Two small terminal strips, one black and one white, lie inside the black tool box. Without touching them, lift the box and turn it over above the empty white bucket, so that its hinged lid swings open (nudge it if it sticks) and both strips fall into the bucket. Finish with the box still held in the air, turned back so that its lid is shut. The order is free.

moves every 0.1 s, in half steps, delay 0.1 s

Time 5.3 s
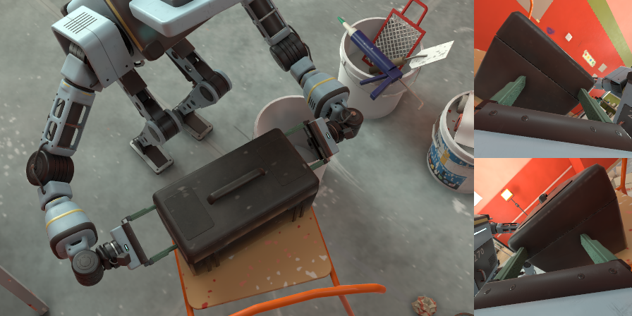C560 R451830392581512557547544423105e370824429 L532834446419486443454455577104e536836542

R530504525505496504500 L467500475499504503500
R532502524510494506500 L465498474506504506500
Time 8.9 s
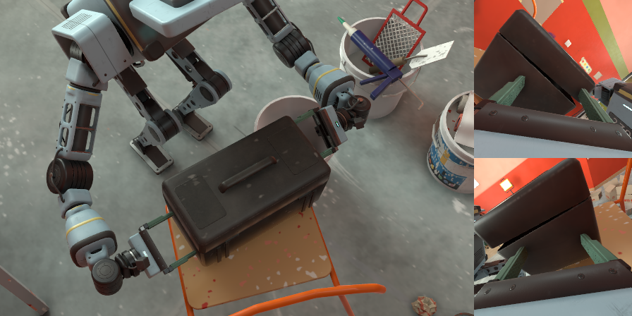C560 R466827390579514560555530422105e385824424 L540823454420487441456446572106e541837551

R578426578483486482500 L471498578473516485500
R575430584478484478500 L461524582467514482500
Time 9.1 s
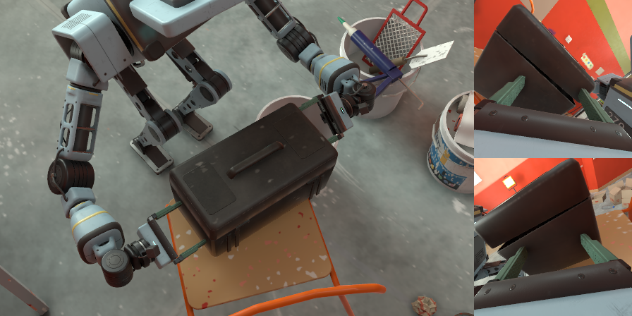C560 R471820395577514562559523422105e386824423 L543822463420491441452452573106e542840559

R568436588476482477500 L458534576464514481500
R562446594478482478500 L454540569463514479500
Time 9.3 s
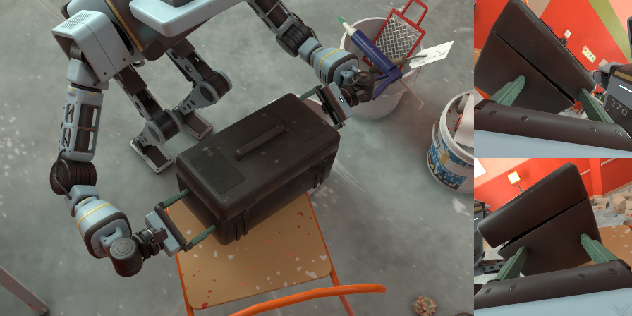C560 R477813401575514565564511424105e388825423 L543827473420493440447463576106e540844568

R560448599481480479500 L454546565462512478500
R562452607483478478500 L455548559464512477500
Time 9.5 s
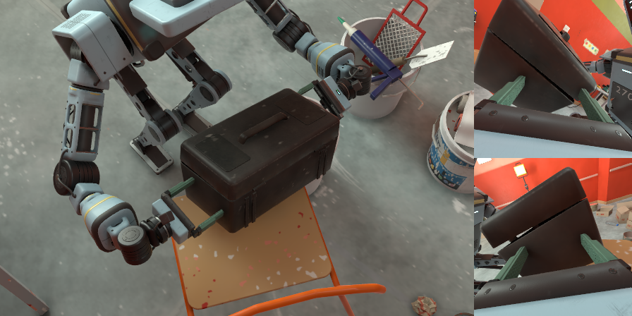C560 R480807408572515568569499427105e391825423 L543833482421494439442475578106e537848576

R560458611485478477500 L459544550464510477500
R554474608485478477500 L464530543463510475500
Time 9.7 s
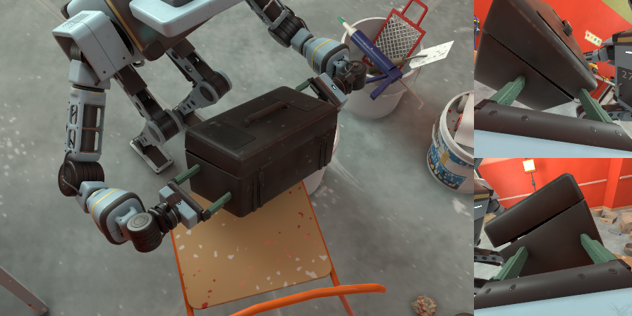C560 R483803414569515571572491431105e393825423 L542839488422496438439483577106e535849580

R546490603482480476500 L470514537462508473500
R540506592482484476500 L481498531462510473500e483510503
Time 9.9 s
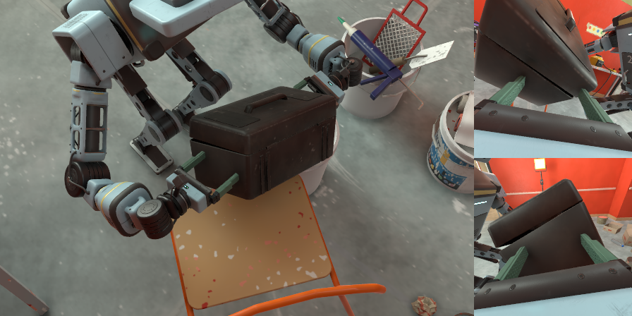C560 R487799423565514575576480438105e397826423 L543845494424497435435495576106e532851586

R535518586481486474500 L485488527460512474500
R531530576482490471500 L491480521459514472500
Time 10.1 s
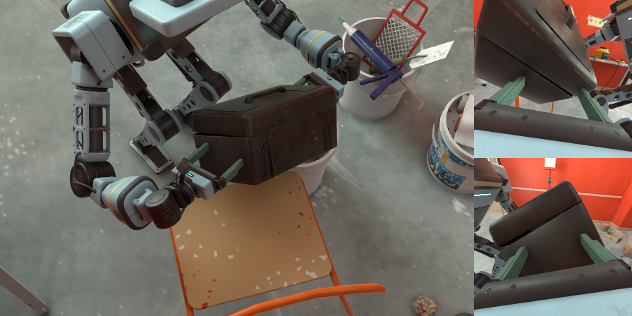C560 R489799431561515578577465446105e400829425 L545848501427498431432510572105e528853591

R528534574482492471500 L492476518460514470500
R530534570482494471500 L494476515462516469500
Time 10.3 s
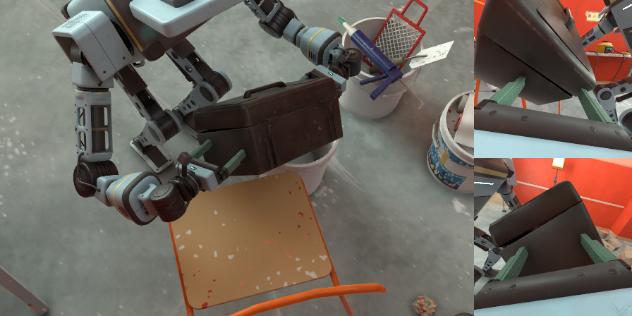C560 R490801436560515579574453452105e400833428 L548848505429496430431523569105e528852593

R530534570482496471500 L492478511464518469500
R530528561486496476500 L488480502471520473500
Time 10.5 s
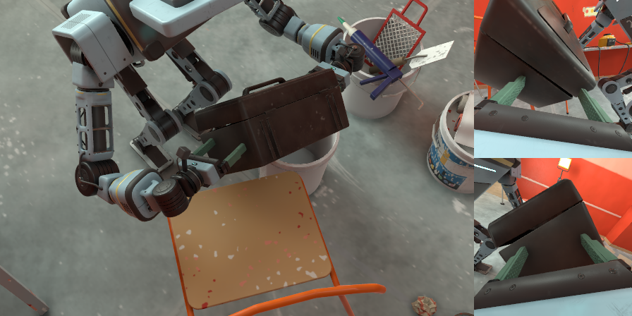C560 R491803439560515578571444457105e401834429 L551848508430496429432533565105e528852594

R528520553493496483500 L479482496477520476500
R526512543498498492500 L472484486484514484500
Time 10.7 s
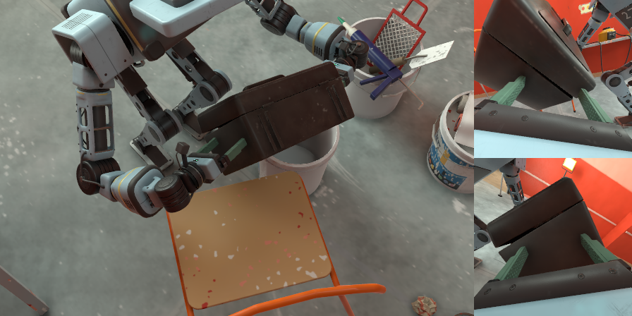C560 R492806442561515578566435462105e400837432 L554848511430495429434543562105e530852594

R522508536503498496500 L464486481489508492500
L461486476490504499500
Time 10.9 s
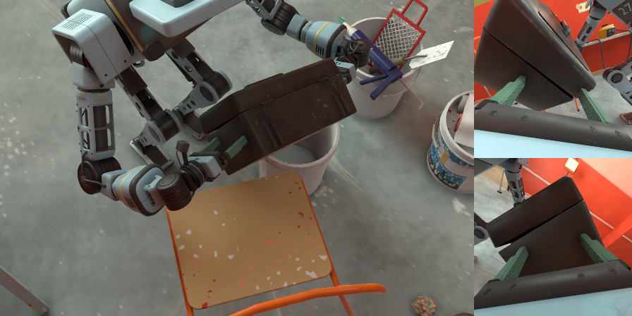C560 R493807444561516577563432464105e400838433 L555848512432493427433547558105e528852595

L462486478492504498500
L468484476494506497500
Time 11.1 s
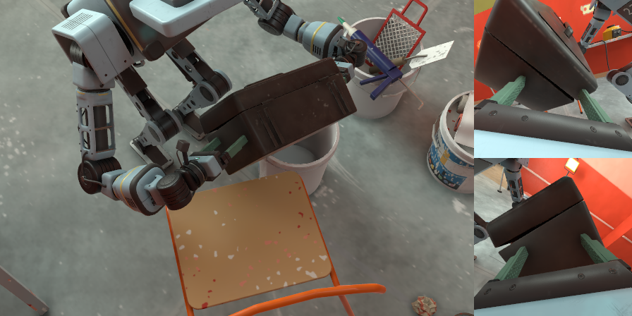C560 R493807444561516578564432464105e401838432 L554848512434490425431546555105e526853595

L470482475
hold
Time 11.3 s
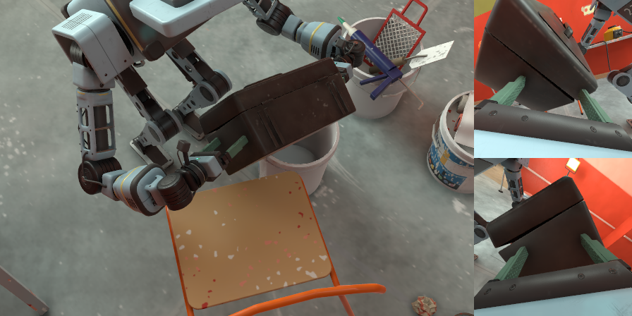C560 R493807444560516578564432464105e401838432 L554848512434489425430546555105e526853595

hold
R518502531503498498500 L473484476494502497500
